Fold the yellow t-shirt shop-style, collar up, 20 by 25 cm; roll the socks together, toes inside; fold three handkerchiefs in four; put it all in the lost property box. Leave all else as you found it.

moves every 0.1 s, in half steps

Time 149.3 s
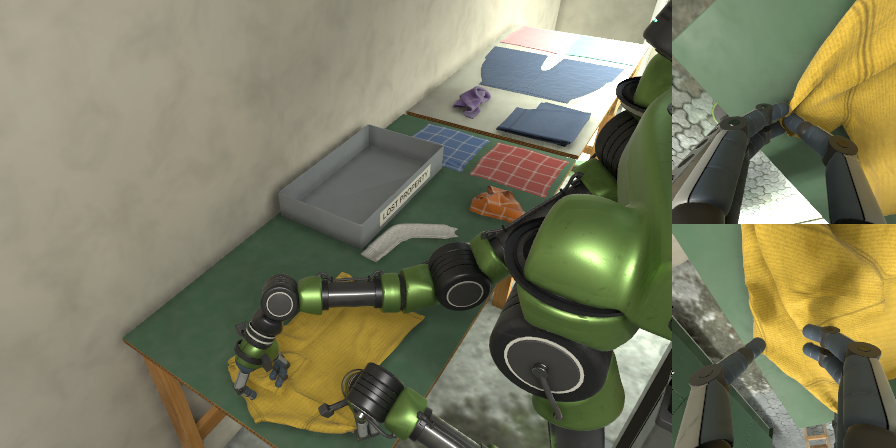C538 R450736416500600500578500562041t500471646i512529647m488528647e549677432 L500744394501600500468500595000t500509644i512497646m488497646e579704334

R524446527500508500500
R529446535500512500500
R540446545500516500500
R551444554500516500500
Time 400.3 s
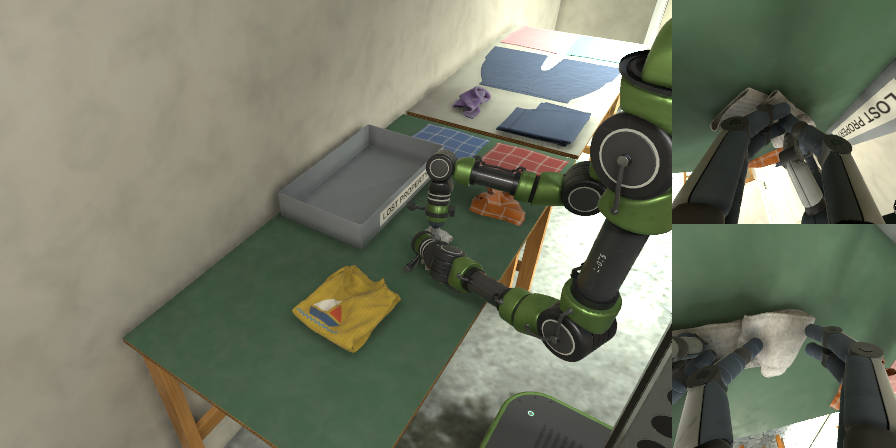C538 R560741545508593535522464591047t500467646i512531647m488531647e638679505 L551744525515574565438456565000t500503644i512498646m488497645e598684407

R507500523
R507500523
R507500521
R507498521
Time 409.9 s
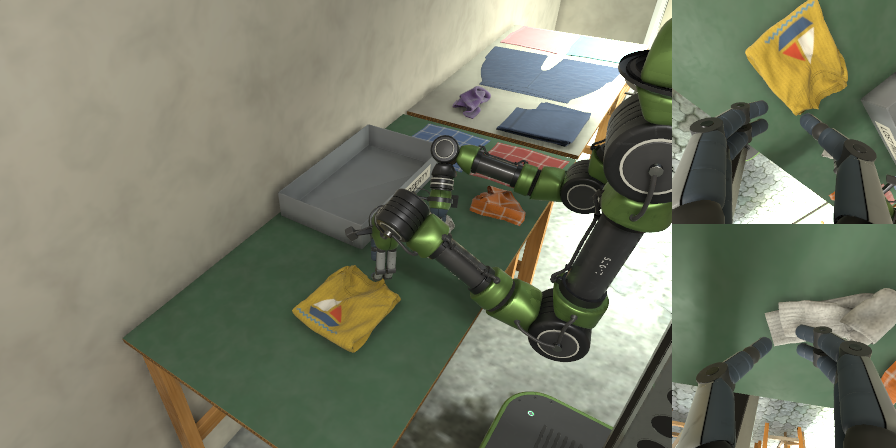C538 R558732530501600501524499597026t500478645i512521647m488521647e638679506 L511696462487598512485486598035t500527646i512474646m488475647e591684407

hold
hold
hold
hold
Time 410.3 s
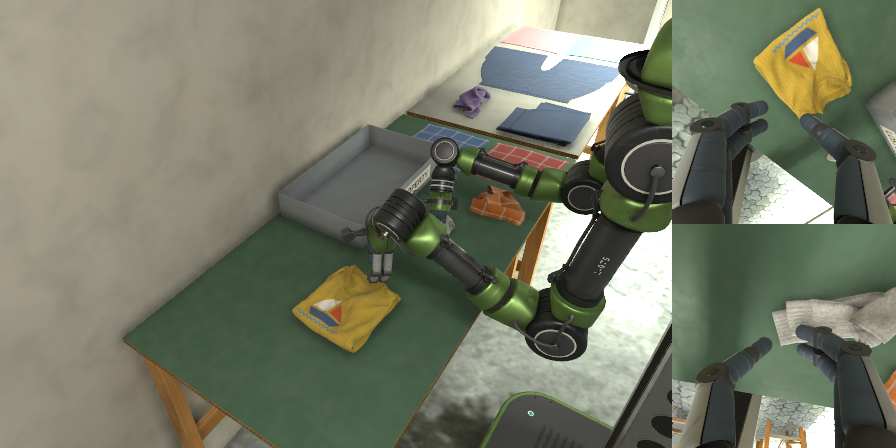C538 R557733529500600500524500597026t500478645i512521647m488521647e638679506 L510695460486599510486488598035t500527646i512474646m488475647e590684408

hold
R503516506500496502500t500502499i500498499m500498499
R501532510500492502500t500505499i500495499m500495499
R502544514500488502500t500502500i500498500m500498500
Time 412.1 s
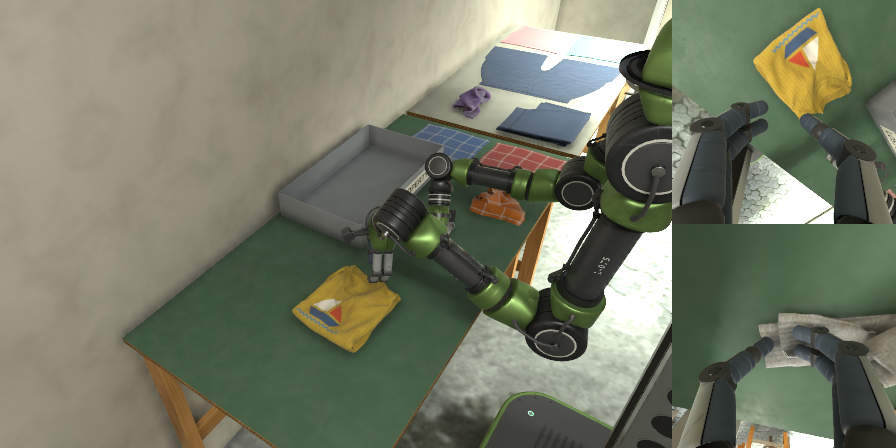C538 R557746532500600500513500599021t500480645i512518646m488518646e635678509 L510695460486599510486488598035t500527646i512474646m488475647e590684408

hold
Rt500505500
Rt500505500i500495500m500495500
Rt500505500i500495500m500495500
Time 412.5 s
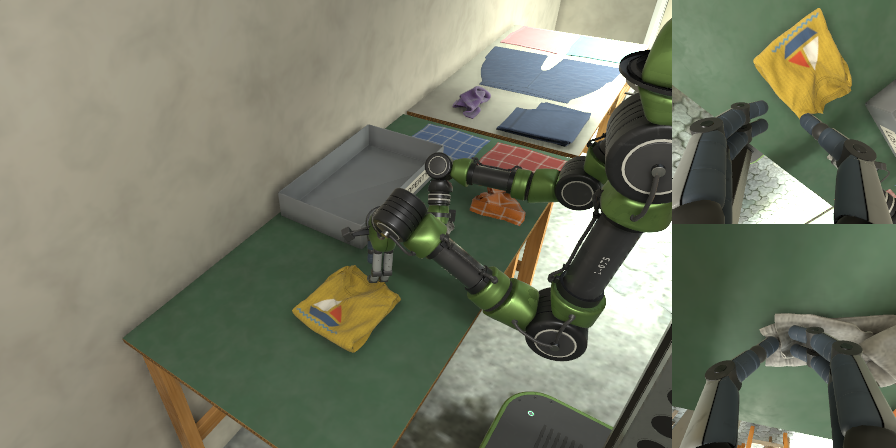C538 R557746532500600500513500599009t500486646i512513647m488513646e635678509 L510695460486599510486488598035t500527646i512474646m488475647e590684408

Rt500505500i500495500m500495500
Rt500505500i500495500m500495500
Rt500505500i500495500m500495500
Rt500506500i500495500
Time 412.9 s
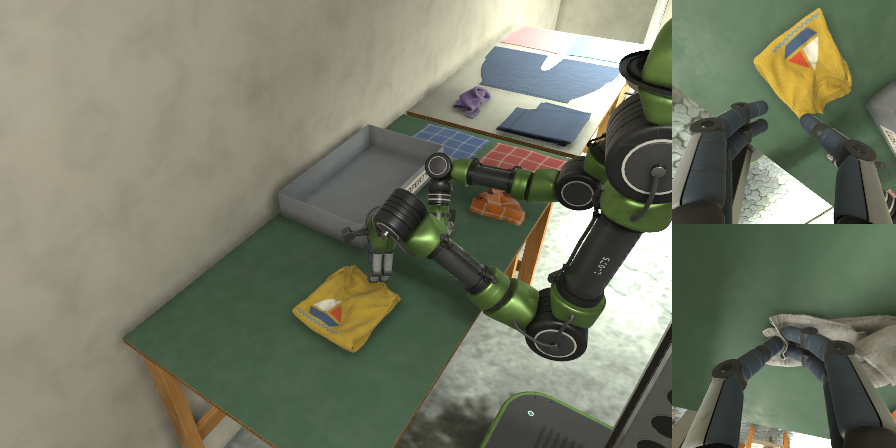C538 R557746532499600500513500599000t500491646i512508646m488508646e635678509 L510695460486599510486488598035t500527646i512474646m488475647e590684408

Rt500506499i500495500m500496500
Rt500507499i500495500m500495500
Rt500502499i500499500
Rm500494500
Rt500507497i500495498m500496498
Rt500512495i500492497m500494497
Rt500515493i500489495m500491495
R504506498m500491496
hold
hold
Ri500490496
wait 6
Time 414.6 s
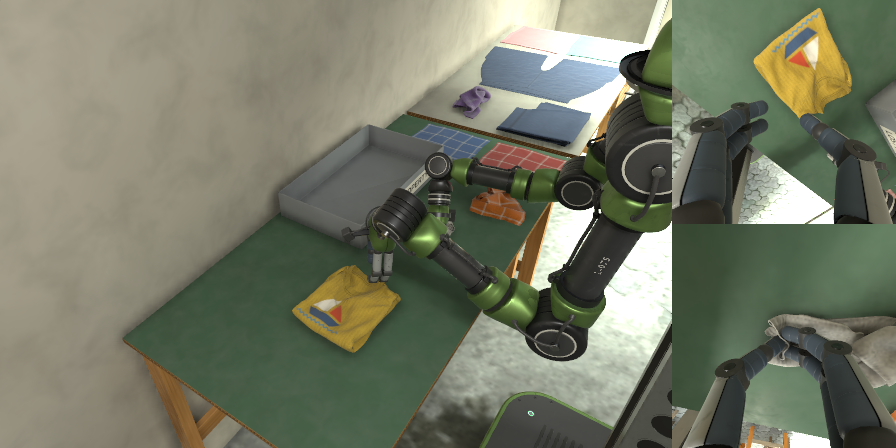C538 R557746532499600500513500599000t500493646i512506647m488506647e635678509 L510695460486599510486488598035t500527646i512474646m488475647e590684408

R507488505494504501500
R508472515488508502500
R509460523482512502500
R510454529480514505500
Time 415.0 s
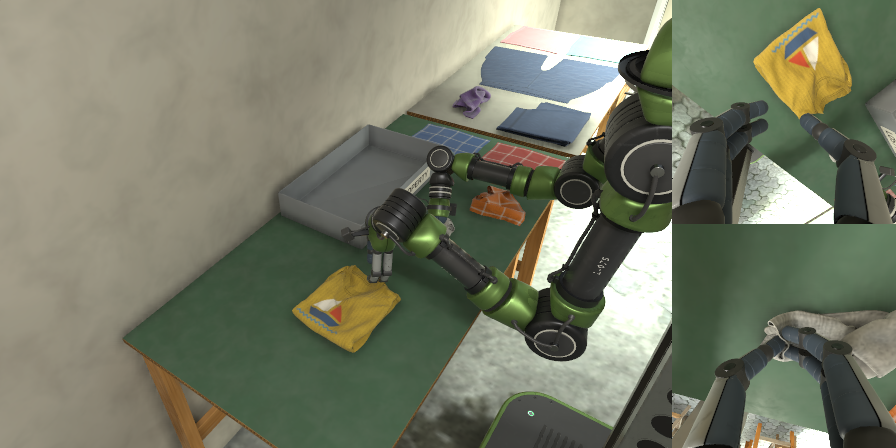C538 R558742534498600494517506598000t500493646i512506647m488506647e636678510 L510695460486599510486488598035t500527646i512474646m488475647e590684408

R512456531478514505500
R512462531478516505500
R510468533478516505500
R511472537479518507500
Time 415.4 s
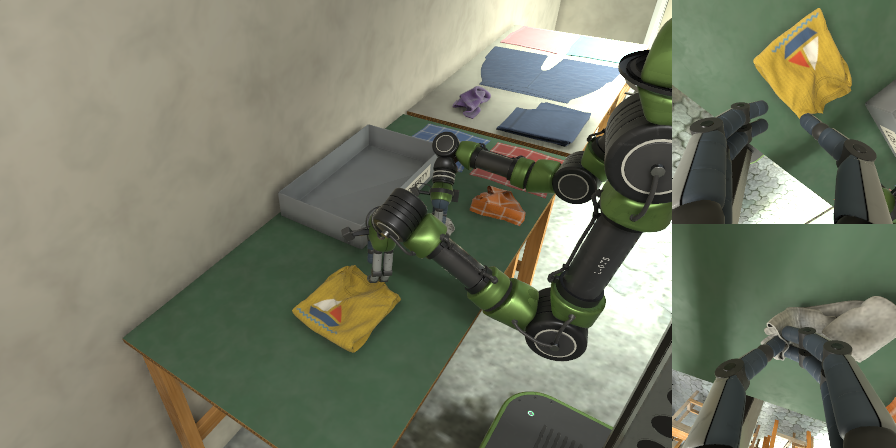C538 R559736539494598482526519595000t500493646i512506647m488506647e636677514 L510695460486599510486488598035t500527646i512474646m488475647e590684408

R511476541479520507500
R512478543479522509500
R512480543479522509500
R512484543479522509500
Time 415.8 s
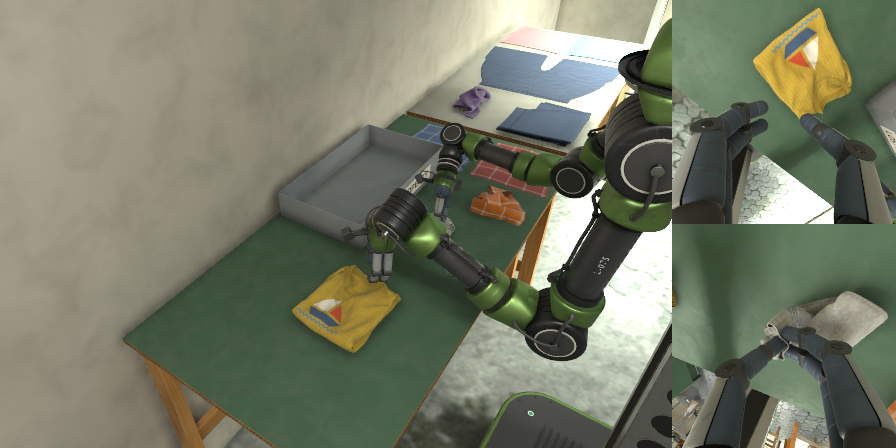C538 R561732545488595473534530589000t500493646i512506647m488506647e637677518 L510695460486599510486488598035t500527646i512474646m488475647e590684408

R515488540479522507500
R515490538479520507500
R512494527485514506500
R508496515
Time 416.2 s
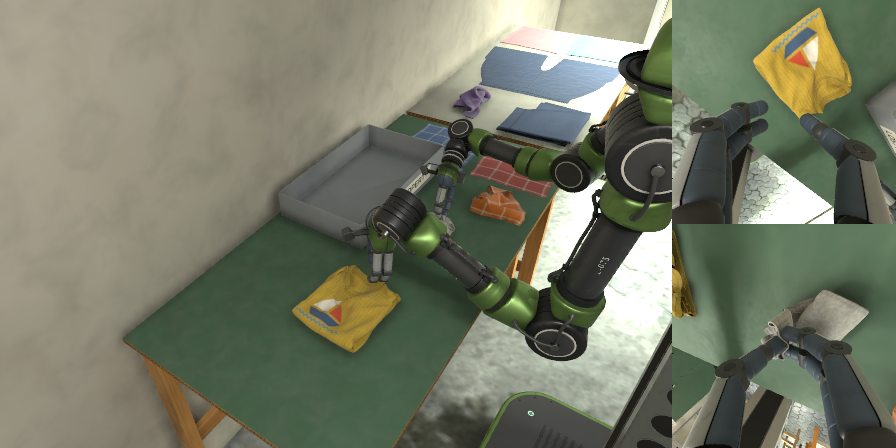C538 R563731551481591464542541581000t500493646i512506647m488505647e639676522 L510695460486599510486488598035t500527646i512474646m488475647e590684408

hold
hold
hold
R509502511495506505500
R516506526487514510500
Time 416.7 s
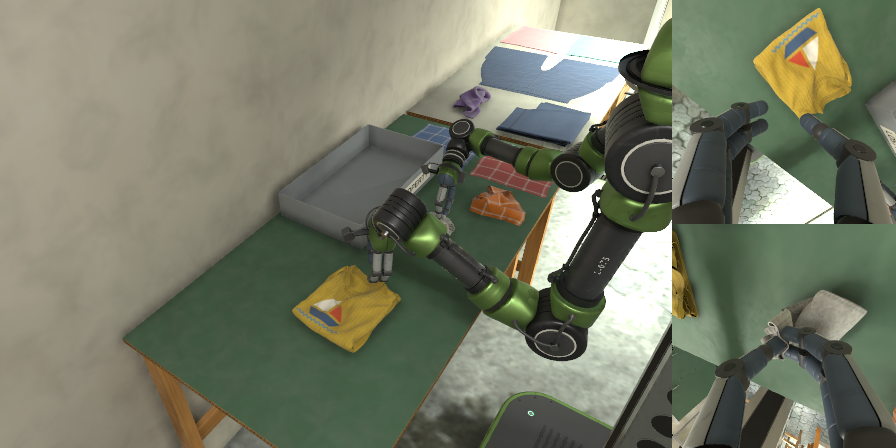C538 R563731552479590462543543579000t500493646i512506647m488505647e639675523 L510695460486599510486488598035t500527646i512474646m488475647e590684408

R523508535479520513500
R525510539478520515500
R525510537478520515500
R525512535480520515500
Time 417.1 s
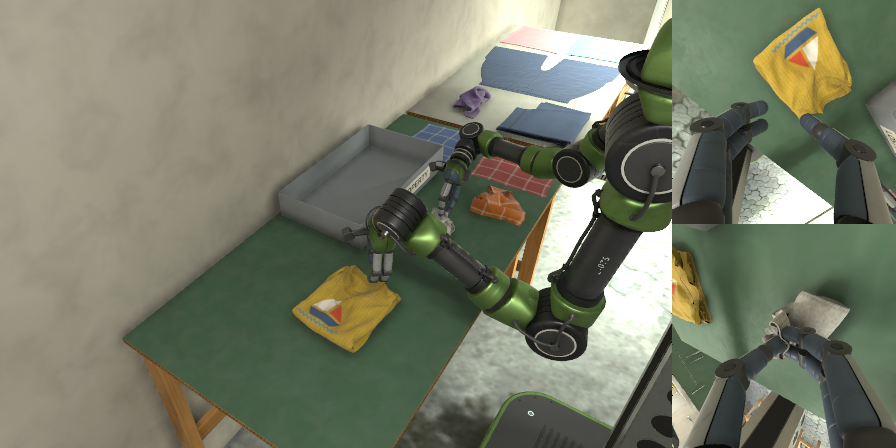C538 R566732558468583455547555569000t500493646i512506647m488505647e641675526 L510695460486599510486488598035t500527646i512474646m488475647e590684408

R522512531481518512500
R524514527483514512500
R521514525485512512500
R521514523485510512500
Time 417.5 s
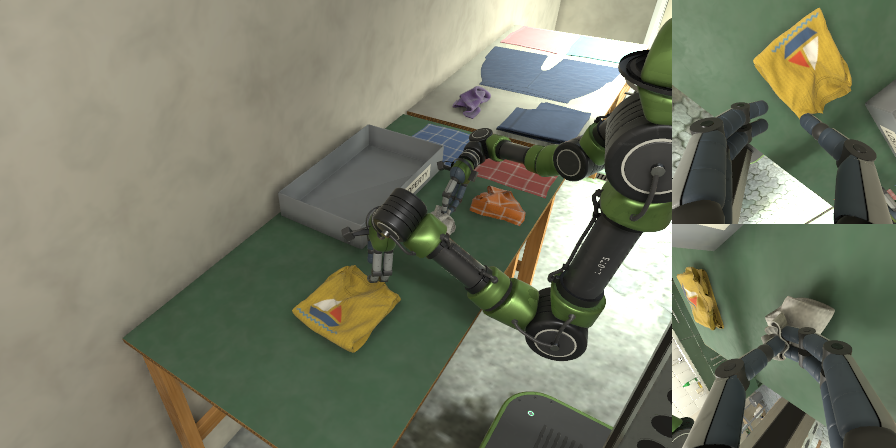C538 R570734563458576450548565558000t500493646i512506647m488505647e643673531 L510695460486599510486488598035t500527646i512474646m488475647e590684408

R519514526485510512500
R519516522487510512500
R514510514491508509500
hold
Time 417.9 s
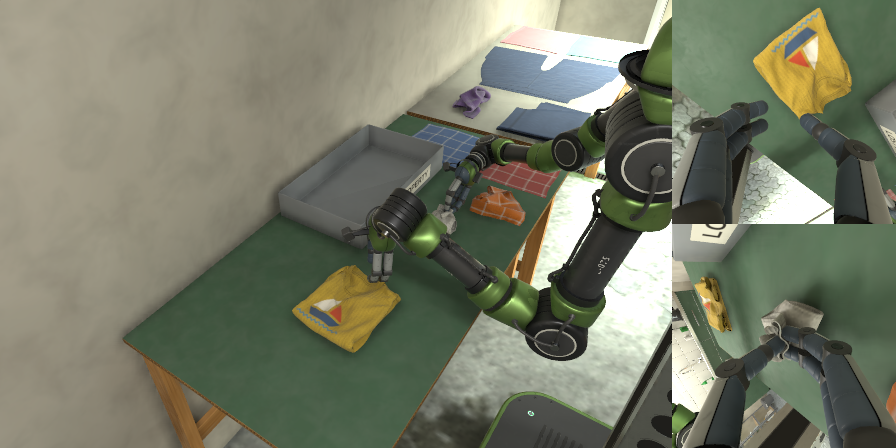C538 R572737567450569447547573550000t500493646i512506647m488505646e643670537 L510695460486599510486488598035t500527646i512474646m488475647e590684408

R504500501
hold
hold
hold
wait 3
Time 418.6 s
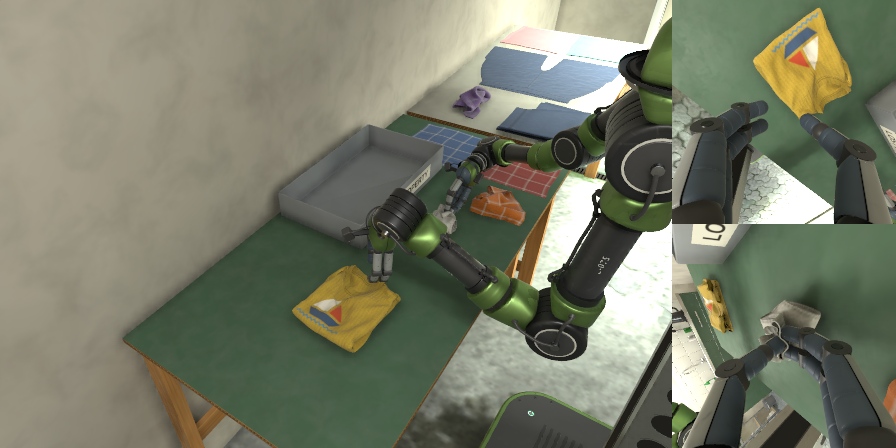C538 R573737567449568447547573550000t500493646i512506647m488505646e643670537 L510695460486599510486488598035t500527646i512474646m488475647e590684408

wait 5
R499494496502500498500t500510495i500493497m500495497
R497490494503500496500t500498498i500504499m500505499
R497490494505500495500t500486499i500515500m500516500
R499490494505500495500t500482500i500517500m500518501
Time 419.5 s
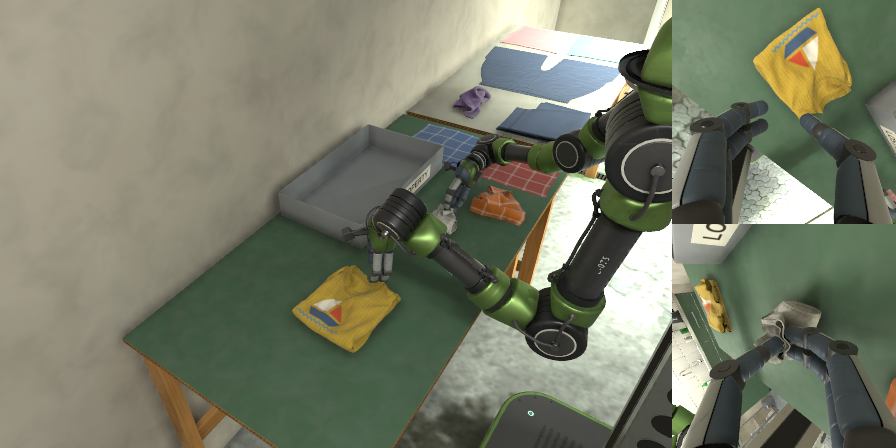C538 R572736567451570448548572551002t500490645i512510646m488509646e644671535 L510695460486599510486488598035t500527646i512474646m488475647e590684408

R499492494507500495500t500483500i500515500m500516501
R499492496507500493500t500492500i500508500m500508500
R498492496507500493500m500503500
R499492496505500493500
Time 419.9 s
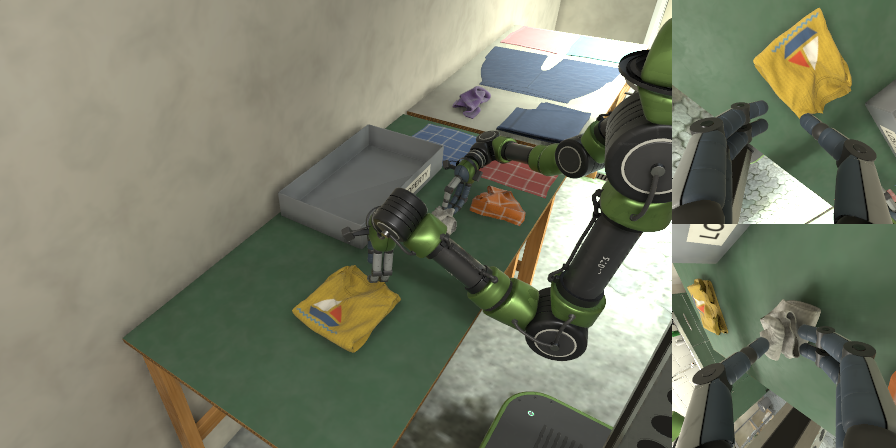C538 R572735566453574451551567554032t500475645i512524646m488524647e645673532 L510695460486599510486488598035t500527646i512474646m488475647e590684408

R499492496505500495500
R499492496507500495500
R507494505509500493500
R516496512509500491500
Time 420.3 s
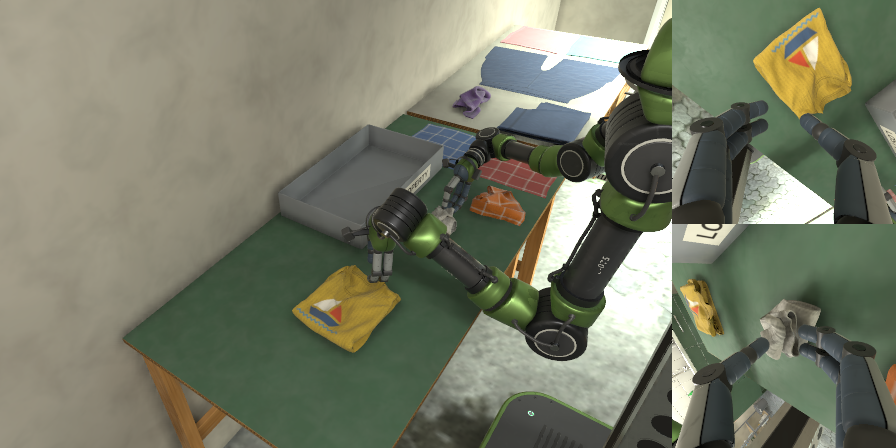C538 R572735566456577454553563556032t500475645i512524646m488524647e645674530 L510695460486599510486488598035t500527646i512474646m488475647e590684408

R521498519511500491500
R521498519511500491500
R518498518511500491500
R516496514511500491500
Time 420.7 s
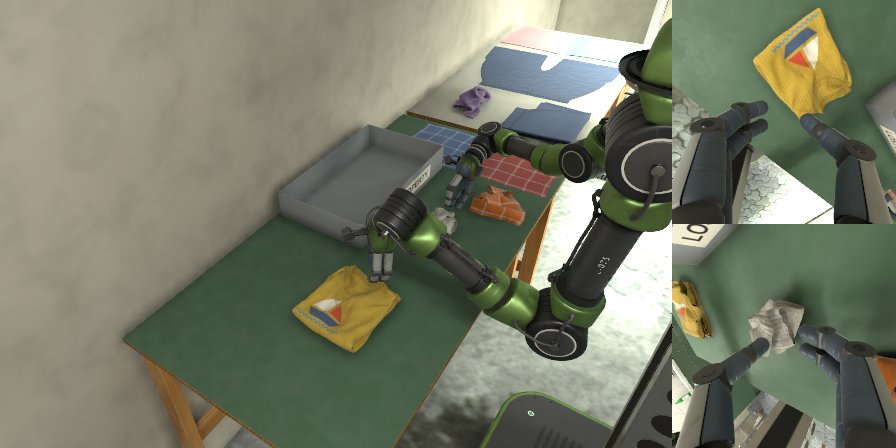C538 R576735570460582459556557560032t500475645i512524646m488524647e646675530 L510695460486599510486488598035t500527646i512474646m488475647e590684408

R511496511511500489500
R509496505513500488500
R504496499516500486500
R499494496518502484500
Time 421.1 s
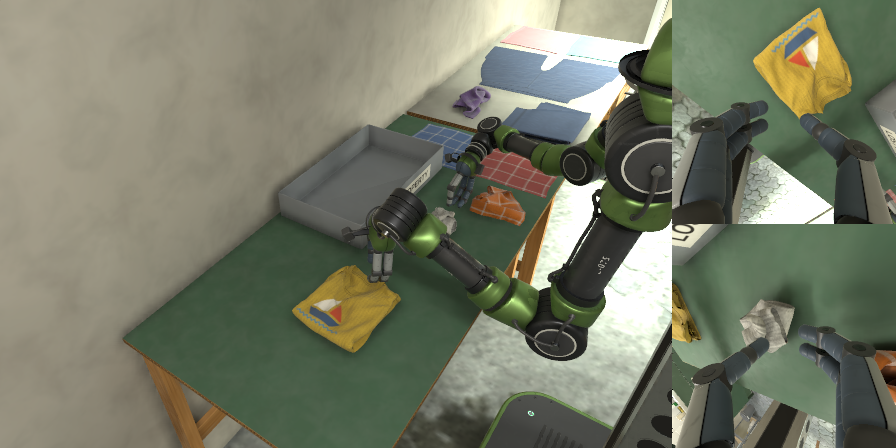C538 R577734571465587464560550563032t500475645i512524646m488524647e647676528 L510695460486599510486488598035t500527646i512474646m488475647e590684408

R497490492521504479500
R495486491521504479500
R492484487521504479500
R490480485521504479500
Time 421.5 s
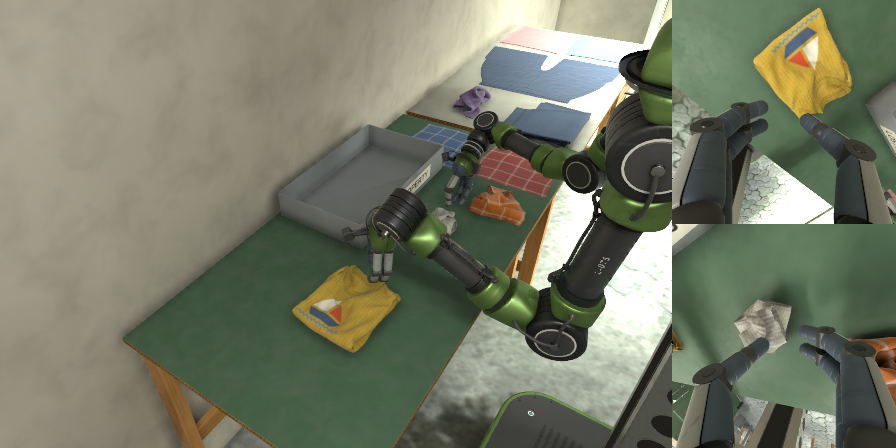C538 R576733570477594477566533567032t500475645i512524646m488524647e647678523 L510695460486599510486488598035t500527646i512474646m488475647e590684408

R488478481523504479500
R485476480523504479500
R483474474523504479500
R482474472519504479500
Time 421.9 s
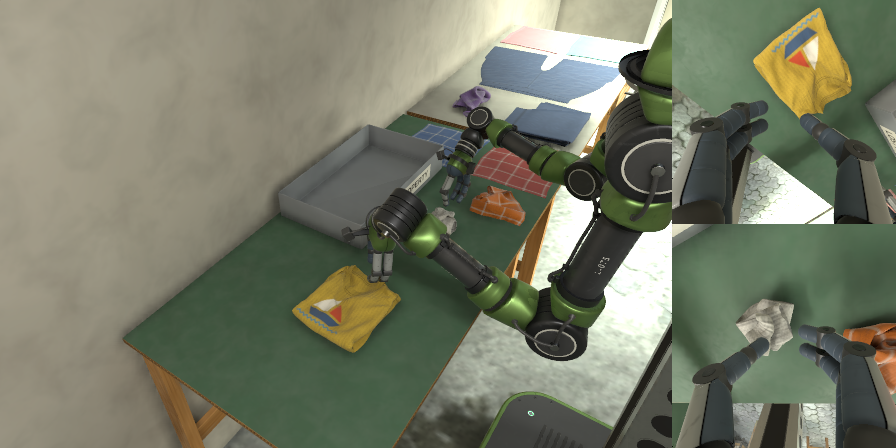C538 R574729567488599489571516569032t500475645i512524646m488524647e646679518 L510695460486599510486488598035t500527646i512474646m488475647e590684408

R487480477514502486500
hold
R498496496
hold
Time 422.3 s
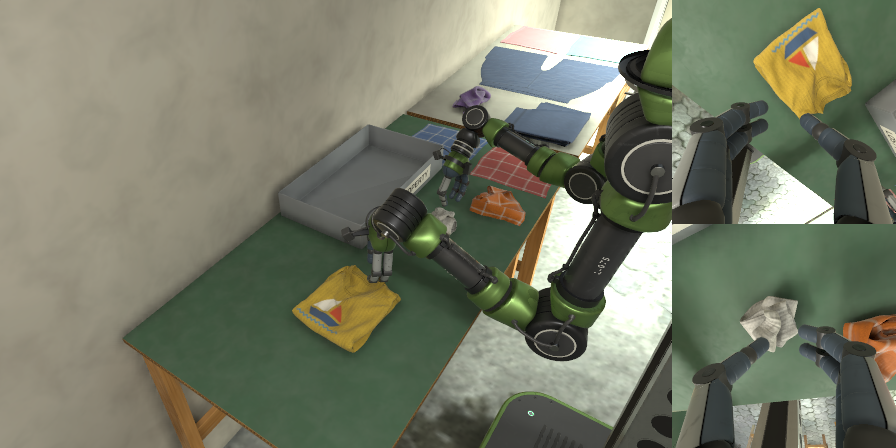C538 R572727565493600494572509569032t500475645i512524646m488524647e646679515 L510695460486599510486488598035t500527646i512474646m488475647e590684408

hold
hold
R490498485509502491500
R478498471516506480500
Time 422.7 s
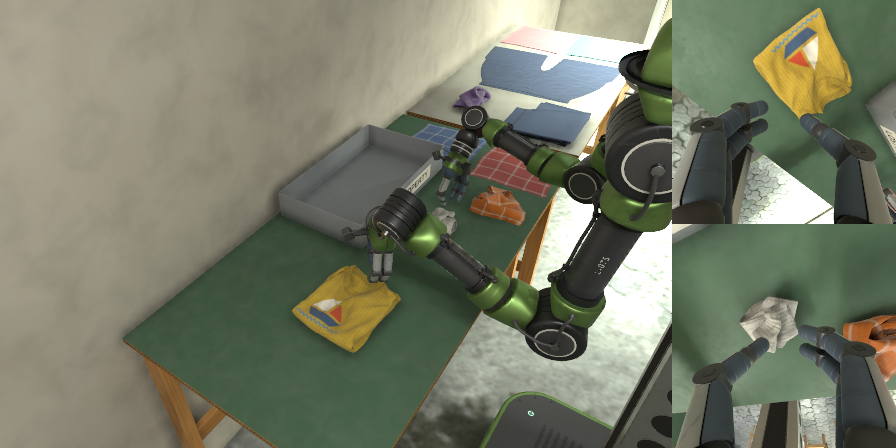C538 R572727565495600496573506569032t500475645i512524646m488524647e645679515 L510695460486599510486488598035t500527646i512474646m488475647e590684408

R471498459523508473500
R470500457524508471500
R473500461526508470500
R475502465526508470500
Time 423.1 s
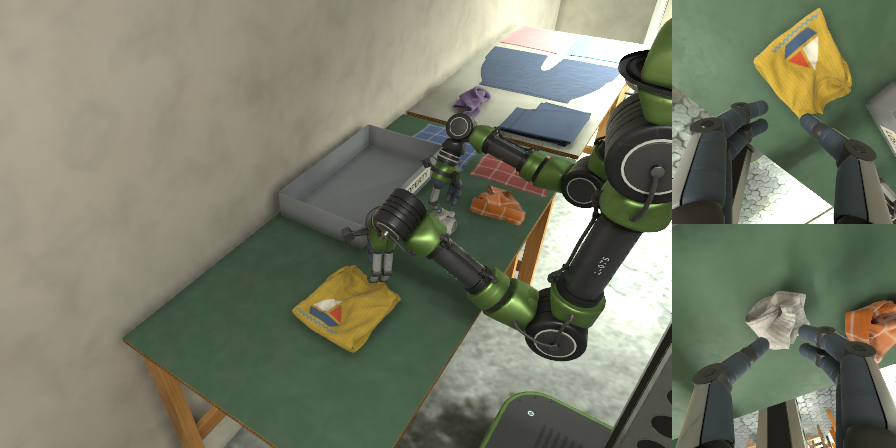C538 R567728558512599509575485565032t500475645i512524646m488524647e642679512 L510695460486599510486488598035t500527646i512474646m488475647e590684408

R478502471526508470500
R481502474524508471500
R485504478524508471500
R488504481524508471500
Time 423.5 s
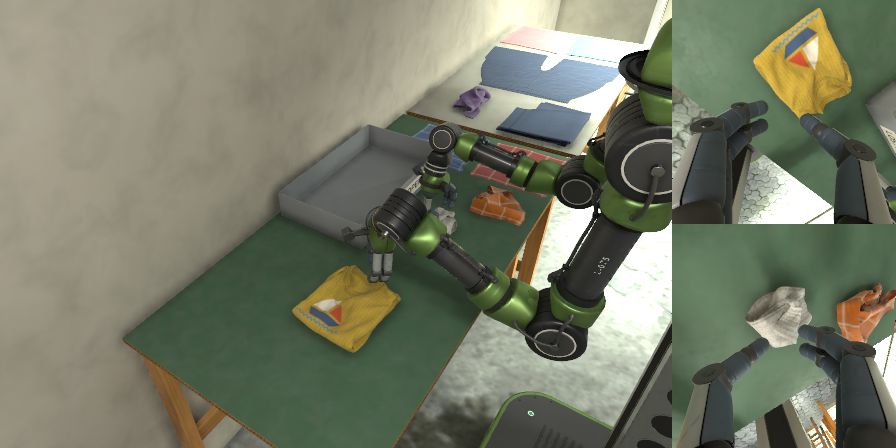C538 R564728555529593522573464558032t500475645i512524646m488524647e636678510 L510695460486599510486488598035t500527646i512474646m488475647e590684408

R490504485526508470500
R493506489524508471500
R497512494518504480500
R504518499
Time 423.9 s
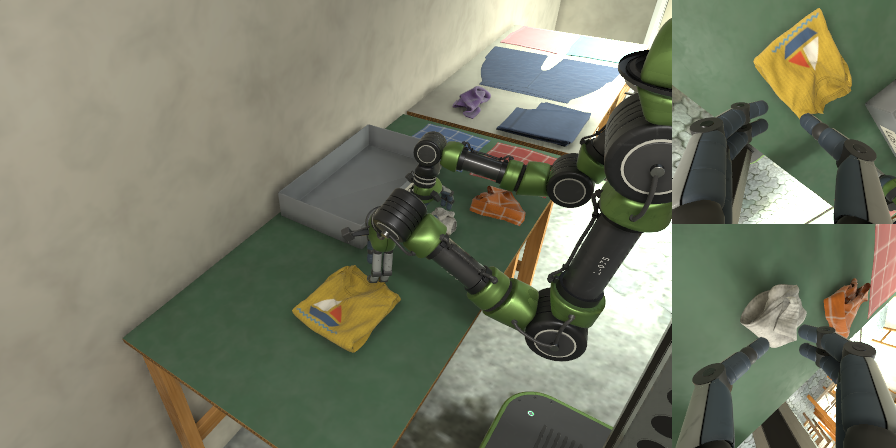C538 R563730553544584531568446549032t500475645i512524646m488524647e630676509 L510695460486599510486488598035t500527646i512474646m488475647e590684408

R508528503
R511532507
R509526505500500500500
R506514503
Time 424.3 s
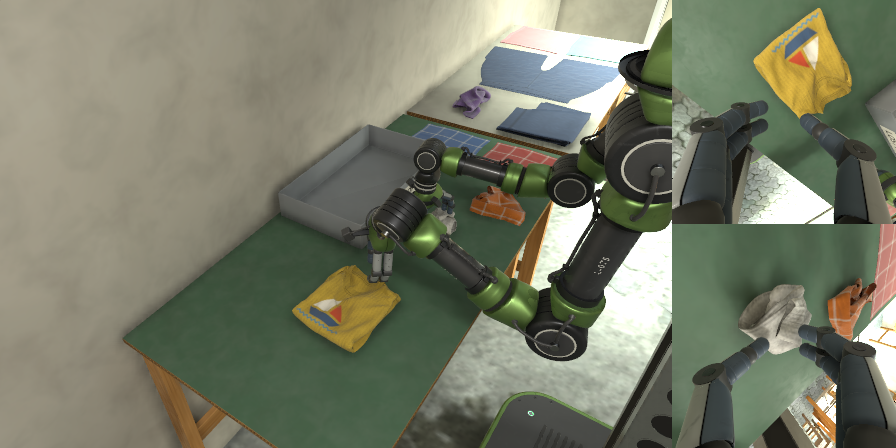C538 R564734554544584532568445549032t500475645i512524646m488524647e630676509 L510695460486599510486488598035t500527646i512474646m488475647e590684408

hold
hold
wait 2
R506498503t500504500i500495500m500495500
R511500507
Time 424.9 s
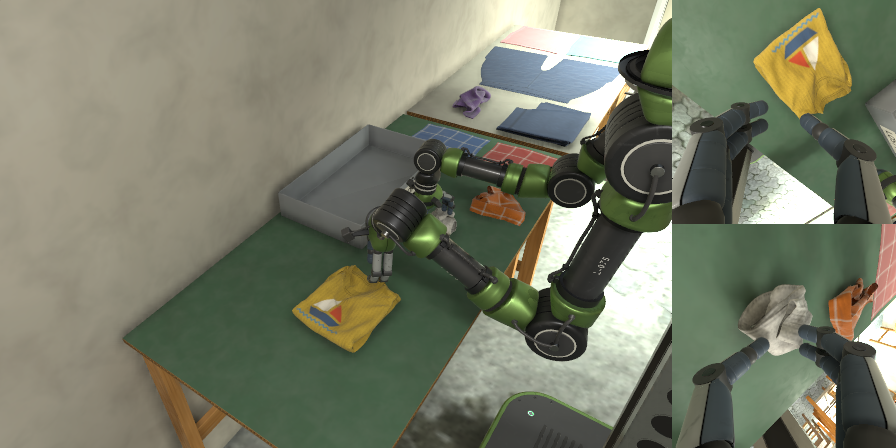C538 R564735554544584532568445549031t500475645i512523647m488524647e630676509 L510695460486599510486488598035t500527646i512474646m488475647e590684408

R513500508t500504500m500495500
R513502508t500504500i500495500m500495500
R513502508t500504500i500495500m500495500
R513502506t500504500i500495500m500495500
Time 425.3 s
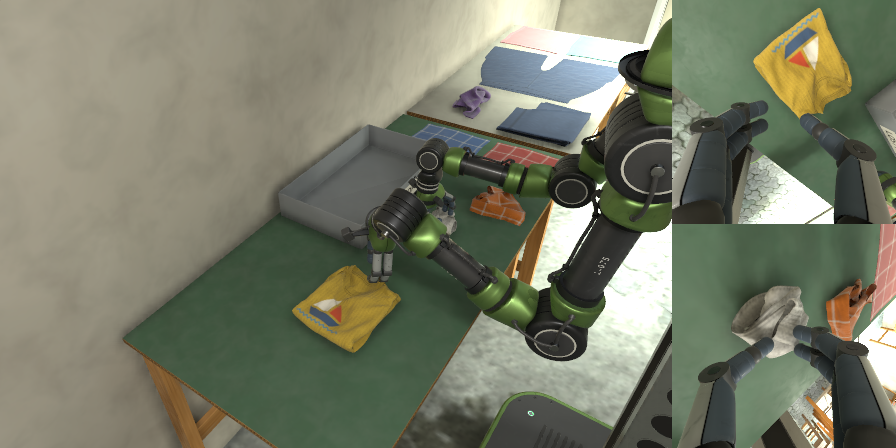C538 R566735556544584532568445549020t500481645i512517647m488517647e631677509 L510695460486599510486488598035t500527646i512474646m488475647e590684408

R513502506t500504500i500495500m500495500
R511502507t500504500i500495500m500495500
Rt500504500i500495500m500495500
R502502502t500504500i500495500m500495500
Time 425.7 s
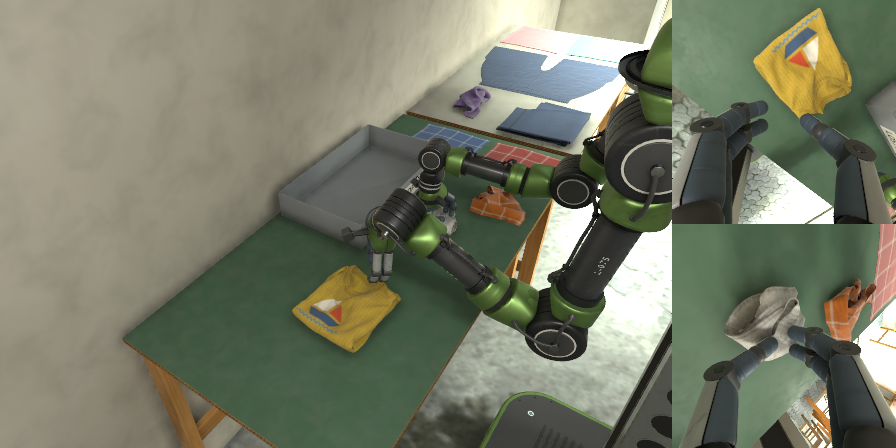C538 R568735557544584532568445549009t500485645i512512647m488512647e632677509 L510695460486599510486488598035t500527646i512474646m488475647e590684408

R498504496t500504500i500495500m500495500
Rt500504500i500495500m500494500
R498502496t500504500i500495500m500494500
Rt500504500i500495500m500494500
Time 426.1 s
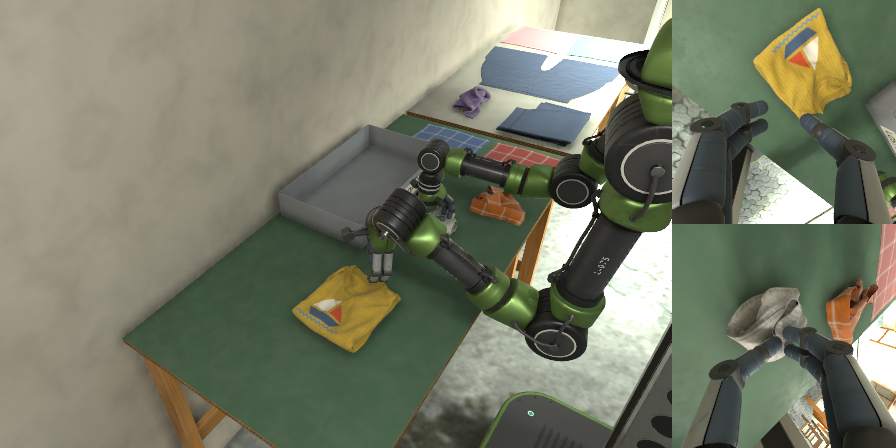C538 R567736557544584532568445549000t500490645i512506647m488506647e632677509 L510695460486599510486488598035t500527646i512474646m488475647e590684408

R500500498t500504500i500495500m500494500
Rt500505500i500495499
Rt500505500i500496499
Rt500506500m500498499
Rt500503498m500497498
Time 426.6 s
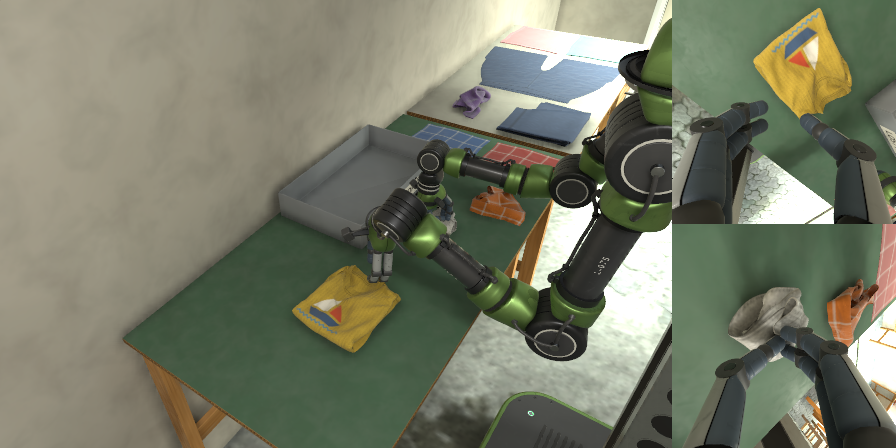C538 R567736556544584532568445549000t500493647i512505648m488502648e632677509 L510695460486599510486488598035t500527646i512474646m488475647e590684408

Rt500508496i500492497m500493497
Rt500512494i500488495m500490495
Rt500513494i500487494m500490495
R504500499
R506502501497500504500
R509506505493498509500
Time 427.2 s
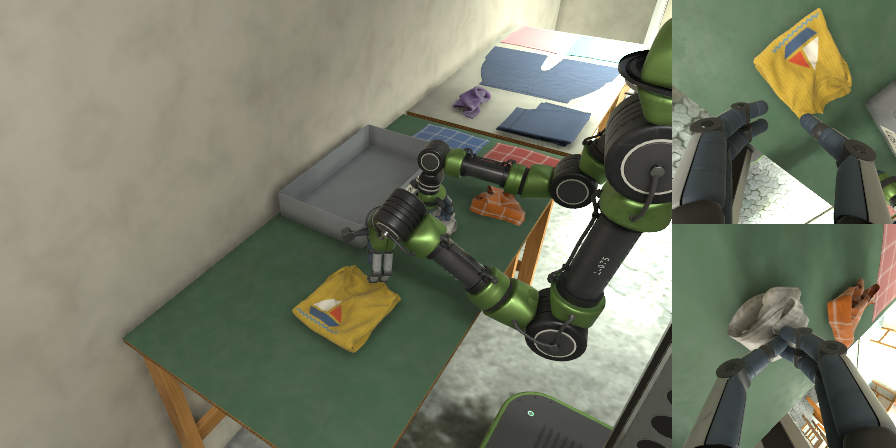C538 R567737557544584531568446550000t500495646i512504648m488500647e632677509 L510695460486599510486488598035t500527646i512474646m488475647e590684408

R513506508492496513500
R515506510490494515500
R518504512488494516500
R518504514486494516500
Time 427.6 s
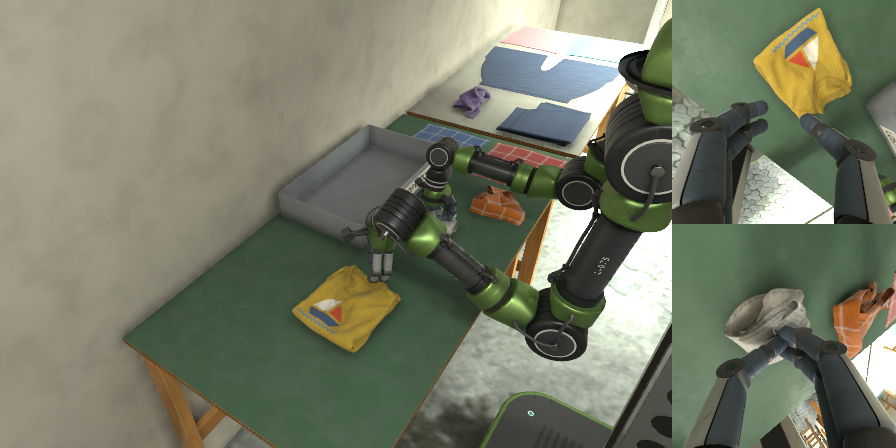C538 R569738558536589527571455555000t500495646i512504648m488500647e636678509 L510695460486599510486488598035t500527646i512474646m488475647e590684408

R518504516486496518500
R520502518486496518500
R523502519486498518500
R525500519486498518500
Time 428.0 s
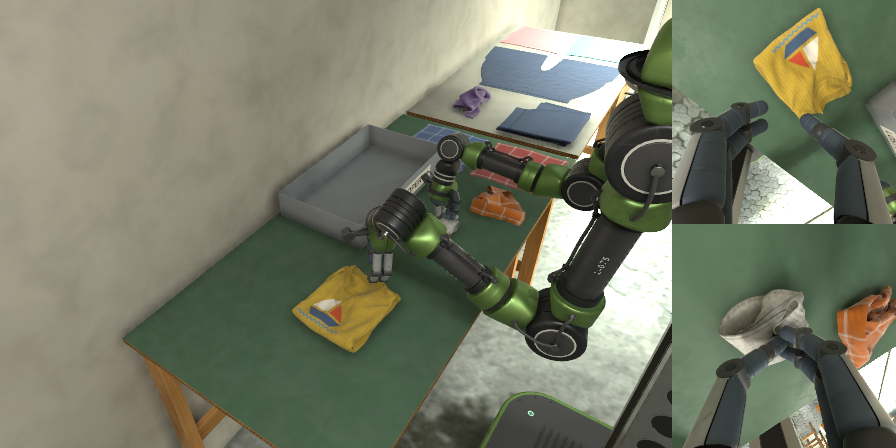C538 R572739561526594521574467559000t500495646i512504648m488500647e641680510 L510695460486599510486488598035t500527646i512474646m488475647e590684408

R525500521486498518500
R527500521486496518500
R520498516490498513500
hold
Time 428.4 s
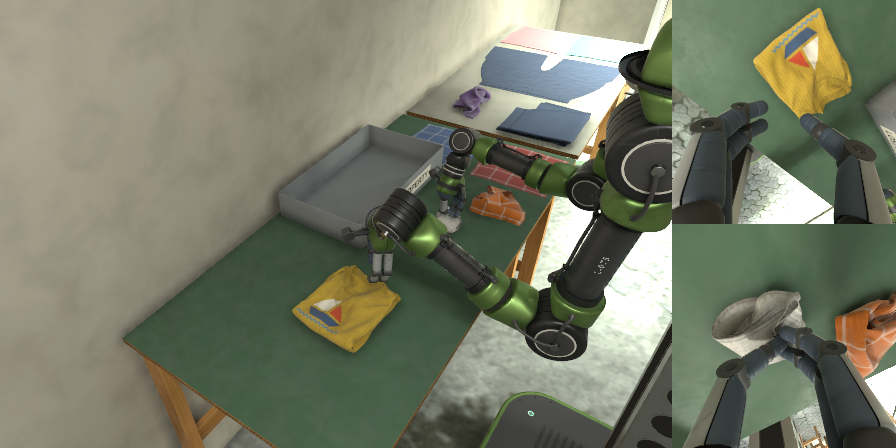C538 R575739564517598514575478562000t500495646i512504648m488500647e645680510 L510695460486599510486488598035t500527646i512474646m488475647e590684408

hold
R502500500
R502500500
hold
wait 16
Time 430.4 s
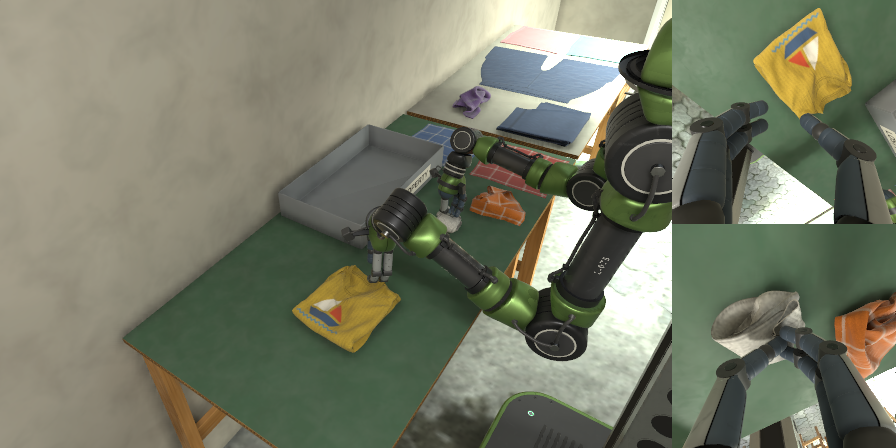C538 R576739564516598514576479562000t500495646i512504648m488500647e645680510 L510695460486599510486488598035t500527646i512474646m488475647e590684408

R499498496493500507500
R495498495488500516500t500509495i500491495m500494496
R495498495483500522500t500500498i500500498m500503499
R495498495481500525500t500493500i500508499m500511500
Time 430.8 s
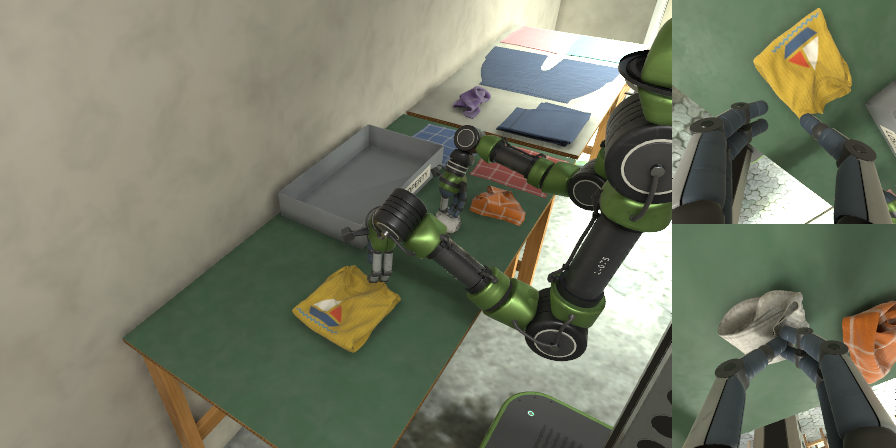C538 R575739563508599507577489563000t500494645i512505647m488502646e646681511 L510695460486599510486488598035t500527646i512474646m488475647e590684408

R500496498479500523500t500491500i500509499m500512500
R502496498481500521500t500491501i500510500
R502502500491500511500i500505500
R502510500502500500500t500498500
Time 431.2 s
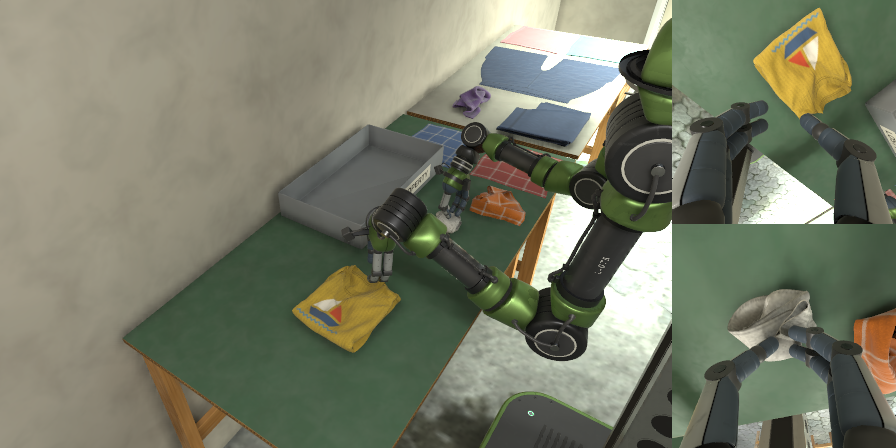C538 R574739563498600499577502563011t500485645i512514646m488513646e648681512 L510695460486599510486488598035t500527646i512474646m488475647e590684408

R500518498509500491500
R499520496512500486500
R500514498511500489500
hold
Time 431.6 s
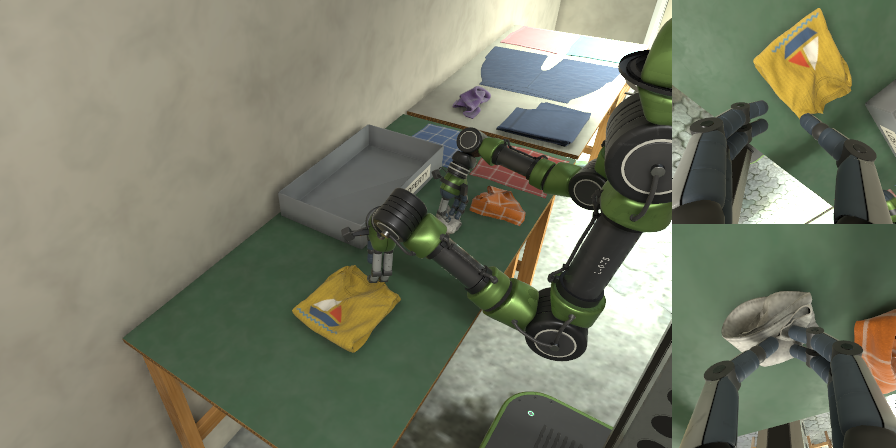C538 R574742563505600504577493563011t500485645i512513646m488513646e647681511 L510695460486599510486488598035t500527646i512474646m488475647e590684408

hold
hold
hold
Rt500500501
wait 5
Ri500500501
hold
hold
hold
hold
R504500499496500502500t500493500i500507500m500506501
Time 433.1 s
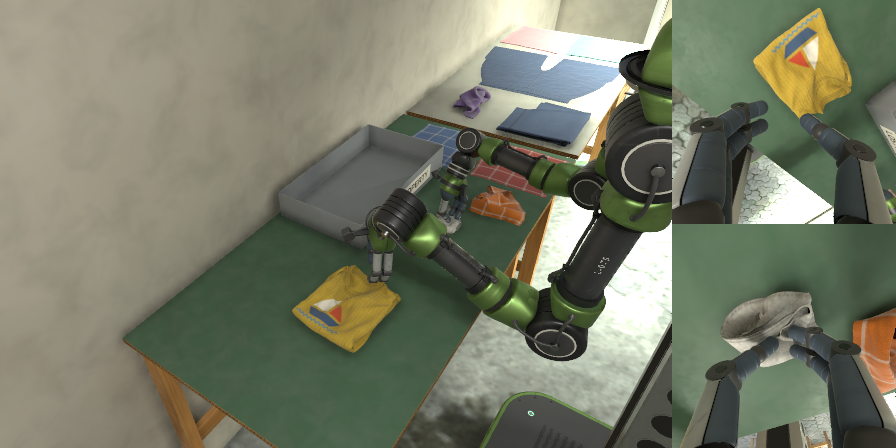C538 R574742563506600505577493563010t500486646i512513647m488513646e647681511 L510695460486599510486488598035t500527646i512474646m488475647e590684408

R506502503495500505500t500483499i500518499m500515500
R509502505493500507500t500472498i500529498m500524500
R509502505493500509500t500466497i500535497m500531499
R509500505493500509500t500470496i500520499m500520499
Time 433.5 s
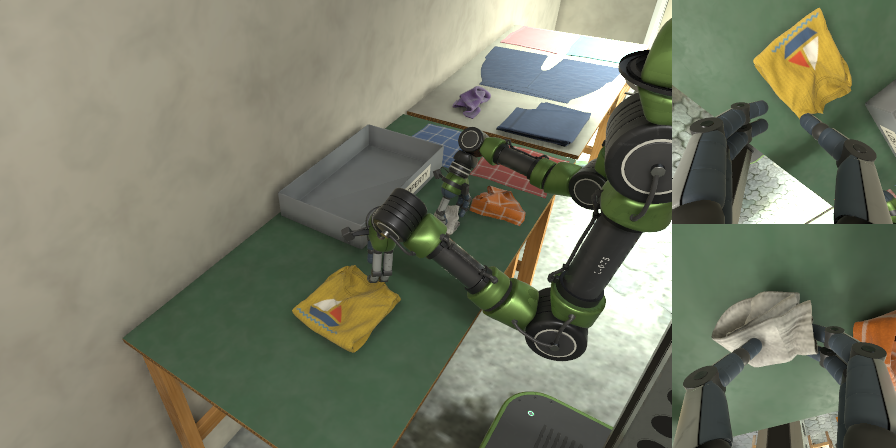C538 R575742564502600502577497564058t500461645i512538646m488534647e647681511 L510695460486599510486488598035t500527646i512474646m488475647e590684408

R509500505491500511500t500479497i500506501m500509500
R509502507491500511500t500489498i500496501
R509502507491500511500t500507502m500498500
R509502507491500511500t500514503
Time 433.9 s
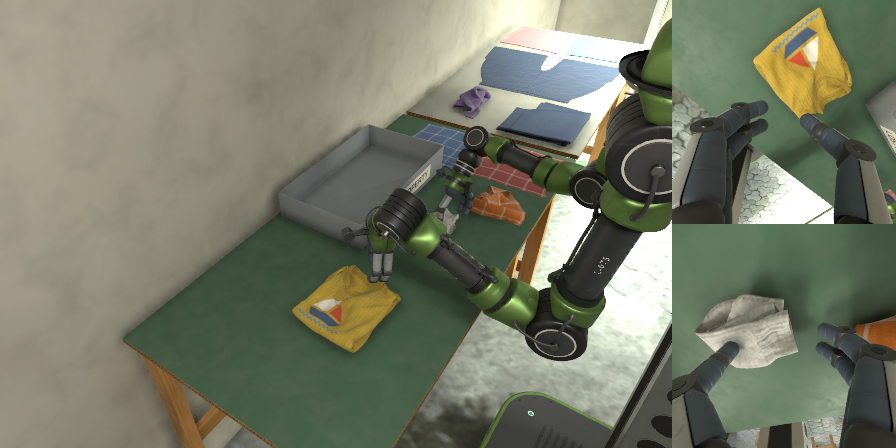C538 R576742564496600497577505564083t500443642i512543646m488543647e648681512 L510695460486599510486488598035t500527646i512474646m488475647e590684408

R509502507491500509500t500514503m500499500
R509502505493500509500t500508502
R511502505493500509500
R511504505493500509500
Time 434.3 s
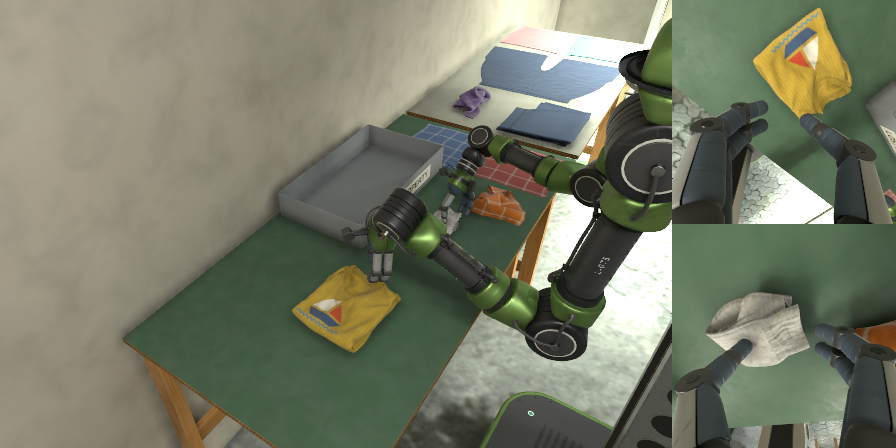C538 R577743566491599493577512563069t500456645i512542646m488542646e649681513 L510695460486599510486488598035t500527646i512474646m488475647e590684408

R511504505493500509500t500501500
R509504505
R507502505497500504500t500501500
R507500505
